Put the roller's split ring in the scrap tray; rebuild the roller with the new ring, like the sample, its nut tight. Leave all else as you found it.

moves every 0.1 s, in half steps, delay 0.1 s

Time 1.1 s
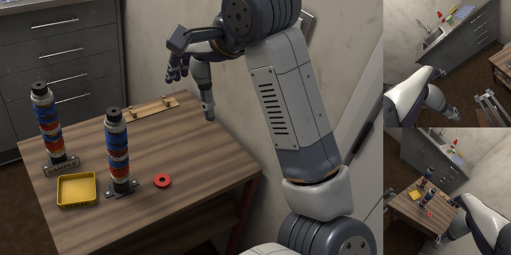C542 R506591372500600500444500583096t515488623i521606624m504606625r487607622l472604602e553605311 L357600354500600500556500417096t515512623i521394624m504394625r487393622l472396602e330584268

hold
B504500495
B513500482
B526499464
B537500448
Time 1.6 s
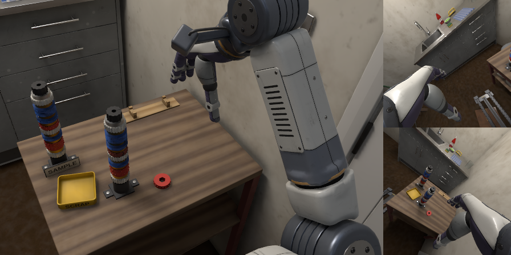C542 R509590371500600500447500585096t515488623i521606624m504606625r487607622l472604602e553604310 L360600359500600500553500415096t515512623i521394624m504394625r487393622l472396602e329584272

B545502438
B548503434
B546505436
B539507443
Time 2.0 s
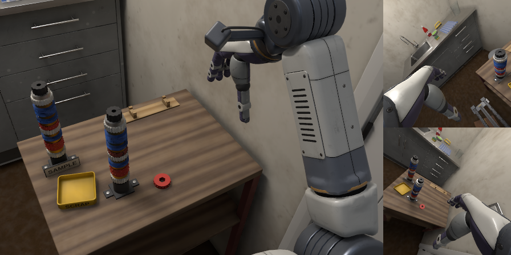C542 R526591374500600500466500594096t515488623i521606624m504606625r487607622l472604602e557605303 L377601392500600500534500406096t515512623i521394624m504394625r487393622l472396602e330584314

B531507455
B518505473
hold
hold
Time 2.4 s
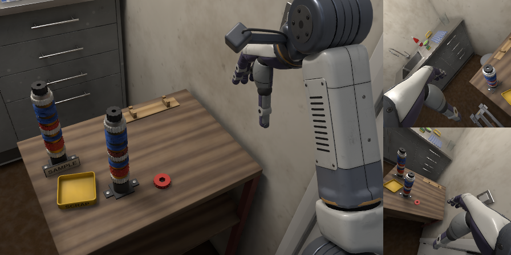C542 R533591372500600500475500597096t515488623i521606624m504606625r487607622l472604602e557605299 L386601404500600499525499403096t515512623i521394624m504394625r487393622l472396602e332584331

hold
hold
hold
hold
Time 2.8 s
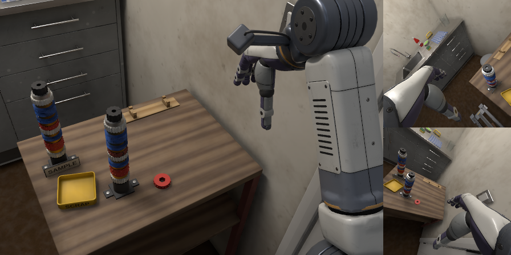C542 R533591371500600500474500597096t515488623i521606624m504606625r487607622l472604602e557605299 L386600402500600500526500403096t515512623i521394624m504394625r487393622l472396602e332584330

hold
hold
hold
hold
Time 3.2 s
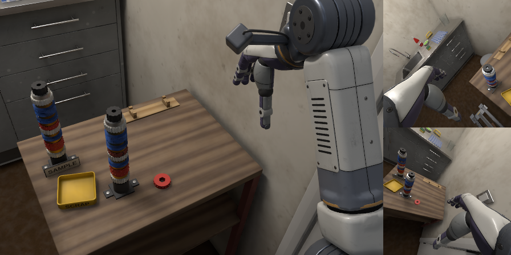C542 R533591371500600500474500597096t515488623i521606624m504606625r487607622l472604602e557605299 L386600403500600500526500403096t515512623i521394624m504394625r487393622l472396602e332584330

hold
hold
Ri501500500r500487501l500497502
Ri502500500m501500500r500460494l502476507
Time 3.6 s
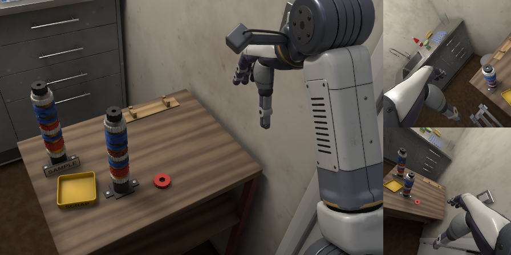C542 R533591372500600500474500597096t515488623i521606624m504606625r487606622l472604602e557605299 L386600403500600500526500403096t515512623i521394624m504394625r487393622l472396602e332584330

Rm502500500r502439468l506444494
Ri502500500m502500500r503449451l507439465
Rr502475452l504461454
Rr501495474l502490464
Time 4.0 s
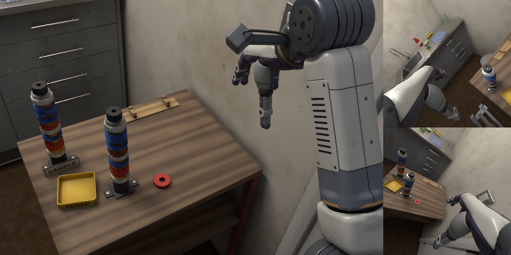C542 R533591372500600500474500597096t515488623i523605624m506606625r490541583l478541585e557605299 L386600403500600500526500403096t515512623i521394624m504394625r487393622l472396602e332584330

Rl500501488
Rr500500498l501500497
Rr500500499l501500498
R500502500l500501497
R502504499498502501500
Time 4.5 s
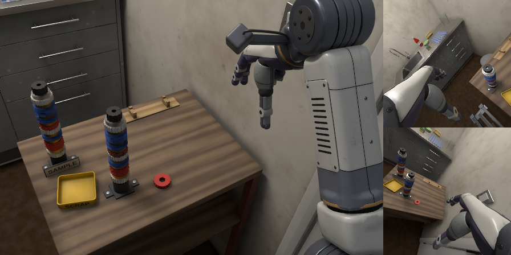C542 R533591372500600500474500597096t515488623i524605624m506606625r490540566l479539561e557605299 L386600403500600500526500403096t515512623i521394624m504394625r487393622l472396602e332584330

R503508501499504503500
R505512502497506503500
R505514502497508503500e498508501
R505516502497510503500e498514501
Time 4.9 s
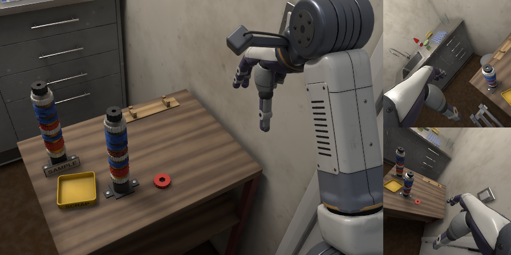C542 R534593372498600498478501597096t515488623i524605624m506606625r490540566l478539560e557605298 L386600403500600500526500403096t515512623i521394624m504394625r487393622l472396602e332584330

R505518502495510504500e499512503
R503522503494510506500e499510498
R504528505494512506500e498516501
R504530505494512506500e498520501
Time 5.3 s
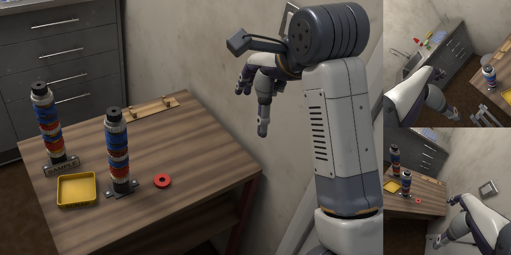C542 R534597372494600495485504599096t515488623i524605624m506606625r490540566l478539560e557608298 L386600403500600500526500403096t515512623i521394624m504394625r487393622l472396602e332584330

R503532508494514506500e498518501
R499534509492514507500e497522503
R495536510493514509500e496524506
R491540512493514509500e494526508
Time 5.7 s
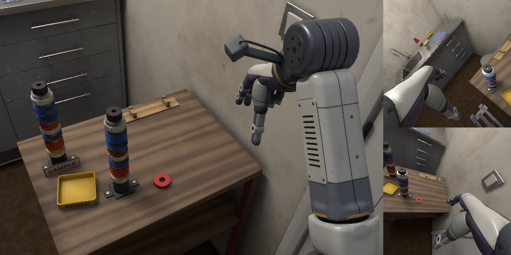C542 R534604374488599490495509599096t515488623i524605624m506606625r490540566l478539560e557612299 L386600403500600500526500403096t515512623i521394624m504394625r487393622l472396602e332584330

R490542514491514510500e494526508
R485542518491514510500e492530513
R480542520490512508500e490528520
R474540522492512507500e489526523
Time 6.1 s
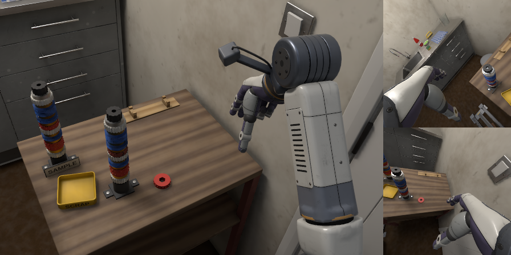C542 R531613377480597486504515599096t515488623i524605624m506606625r490540566l478539560e555618301 L386600403500600500526500403096t515512623i521394624m504394625r487393622l472396602e332584330

R468542524492512507500e487528524
R462542524492510507500e485528529
R456538526492508507500e484524531
R451534528491508505500e481524536
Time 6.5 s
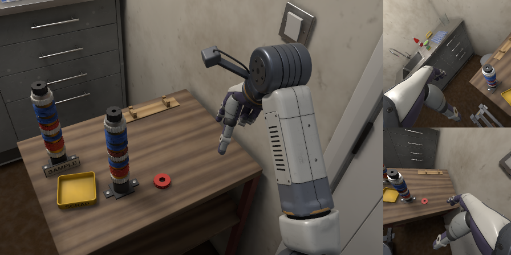C542 R524622382474595481511522597096t515488623i524605624m506606625r490540566l478539560e553623306 L386600403500600500526500403096t515512623i521394624m504394625r487393622l472396602e332584330

R445530530493508505500e480518539
R441526530494506502500e479516542
R438522529494506502500e479510542
R434518530496506499500e478506544
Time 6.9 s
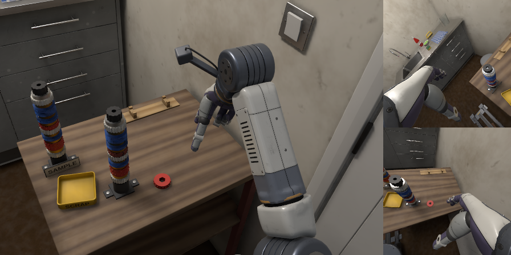C542 R512628388470593478515528595096t515488623i524605624m506606625r490540566l478539560e549627314 L386600403500600500526500403096t515512623i521394624m504394625r487393622l472396602e332584330

R434514528497504497500e476502547
R433508526499502496500e474500547
R433504526501504496500e476492545
R432500524502504493500e476486545
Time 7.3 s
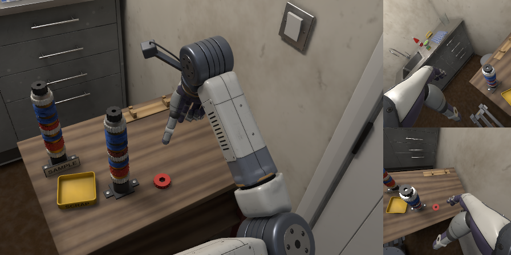C542 R498630394472593477519529594096t515488623i524605624m506606625r490540566l478539560e543628324 L386600403500600500526500403096t515512623i521394624m504394625r487393622l472396602e332584330

R435496521504502492500e477482542
R441494519504502492500e478478540
R442492516506504492500e479474537
R446490515507504489500e476472538
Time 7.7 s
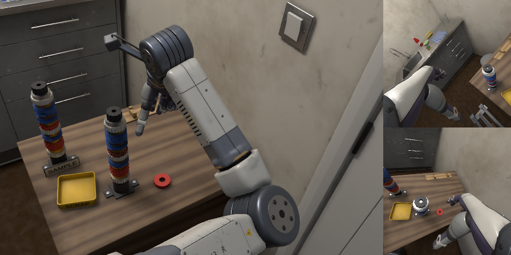C542 R484629398477595479523526594096t515488623i524605624m506606625r490540566l478539560e538624334 L386600403500600500526500403096t515512623i521394624m504394625r487393622l472396602e332584330

R452486513507504489500e480472533
R455486512509504488500e481468530
R461486510509504488500e480466528
R465486510509504488500e482466526
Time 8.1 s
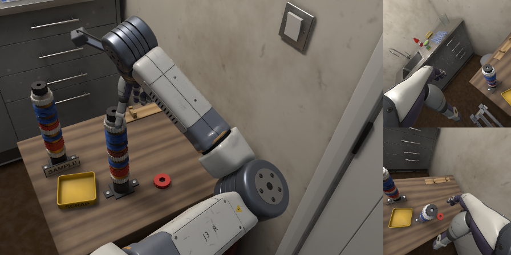C542 R474627401485598485527518594096t515488623i524605624m506606625r490540566l478539560e534617341 L386600403500600500526500403096t515512623i521394624m504394625r487393622l472396602e332584330

R472486510509504490500e484466521
R476486509509504490500e487468517
R479486506509504490500e486468515
R482486504507504491500e490472512
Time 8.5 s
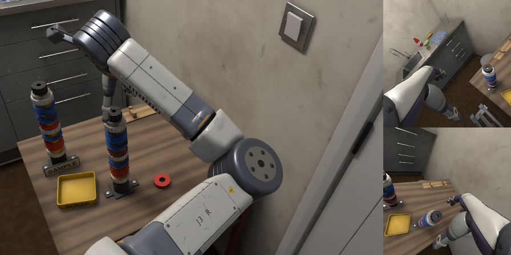C542 R469624403492599492531510594096t515488623i524605624m506606625r490540566l478539560e530610346 L386600403500600500526500403096t515512623i521394624m504394625r487393622l472396602e332584330

R487486505508504493500e491474510
R489490504506502494500e496476506
R492492503506502494500e494478506
R495492504505502496500e495484504
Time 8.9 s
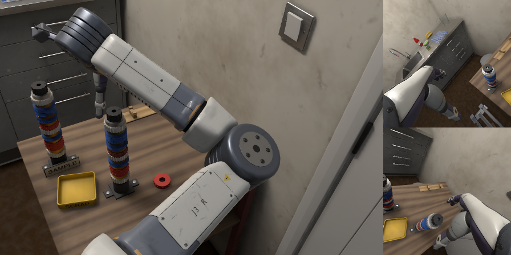C542 R466621405498600497534503594096t515488623i524605624m506606625r490540566l478539560e528605348 L386600403500600500526500403096t515512623i521394624m504394625r487393622l472396602e332584330

R495494504503502497500e498490505
R496496501
R498498501502500499500
hold
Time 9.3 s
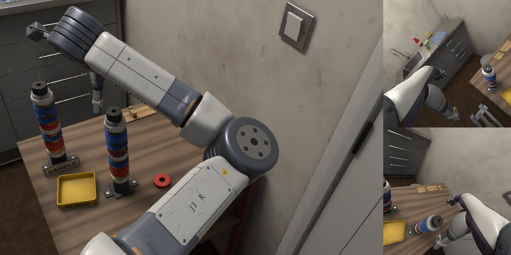C542 R465620405500600499535500594096t515488623i524605624m506606625r490540566l478539560e527602349 L386600403500600500526500403096t515512623i521394624m504394625r487393622l472396602e332584330

R502500499
hold
hold
R500508500t500509501i500488501m500491500
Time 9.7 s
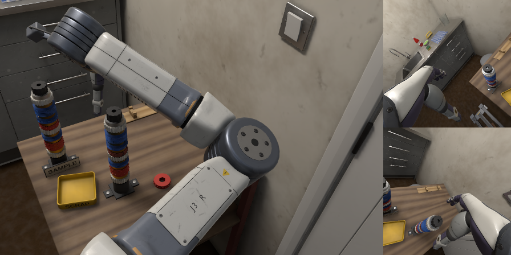C542 R466620405500600500535500594096t515488623i524605624m506606625r490540566l478539560e527602349 L386600403500600500526500403096t515512623i521394624m504394625r487393622l472396602e332584330

R500518500t500512501i500485501m500488500
R500532500t500513501i500487500m500488500
R500542500t500512500i500489500m500488500
R501544502t500513500i500488500m500488500
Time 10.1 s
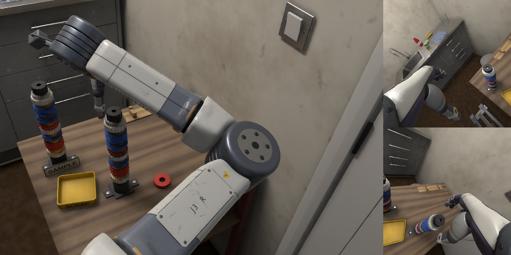C542 R466625405500600500535500594077t515501624i524590625m506594625r490540566l478539560e528604348 L386600403500600500526500403096t515512623i521394624m504394625r487393622l472396602e332584330

R503536501t500512500i500489500m500488500
R500524500t500510500i500495500m500490500
R500516500t500508500i500491500m500491500
R500508500t500510500i500488500m500488500
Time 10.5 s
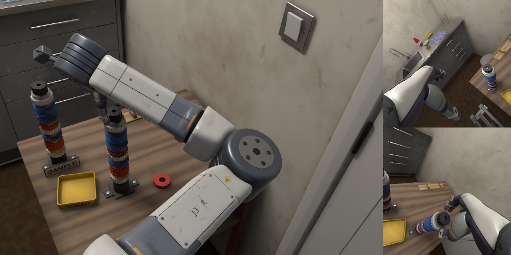C542 R466632405500600500535500594050t515514624i524579625m506580625r490540566l478539560e529607347 L386600403500600500526500403096t515512623i521394624m504394625r487393622l472396602e332584330

Rt500510500i500488500m500488500
Rt500510500i500489500m500488500
R500500500500496500500t500510500i500499500m500495500
R500500500500476500500t500500499i499497499m500499499
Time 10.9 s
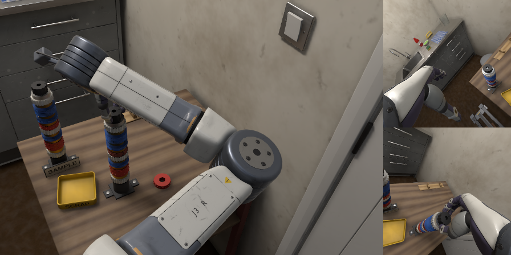C542 R466632405500600500535500594029t515523625i524567626m506567626r490540566l478539560e530607347 L386600403500600500526500403096t515512623i521394624m504394625r487393622l472396602e332584330

R499502498500448500500t501507498i499494498m500497498r500500499l501500499
R500502500500422500500t501513496i499490497m500493497r500500497l501500497
R499500498500404500500t501517495i499489497m500492497e548496449
R499500498500396500500r500500497
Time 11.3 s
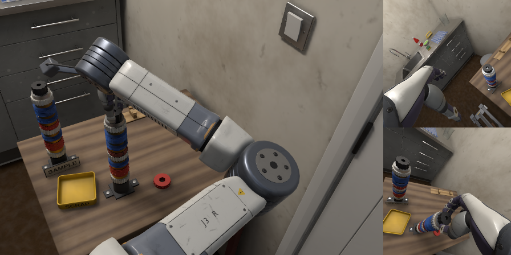C542 R466633405500600500493500600028t516524624i524567625m506566625r490540564l479539558e535607341 L386600403500600500526500403096t515512623i521394624m504394625r487393622l472396602e332584330

R499500498500394500500t500516496i498489497r500500497l501500498
R499500498501396502500m500492497l501500498
R502500499499398503500r500500497l500500498
R502498499498398501500r500500497l500500498
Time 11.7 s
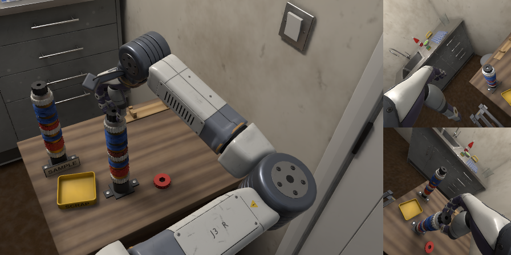C542 R466633405500600500421500561027t516525624i524567625m506566625r490540561l479539555e540608336 L386600403500600500526500403096t515512623i521394624m504394625r487393622l472396602e332584330

R502500499500396500500e464510541
R501500497501408502500r500501497l500501498
R501498497498428501500t500513497i499491498m500494498r500501498
R502498499498456501500t500505499i499497499m500497499r499500500l501500500
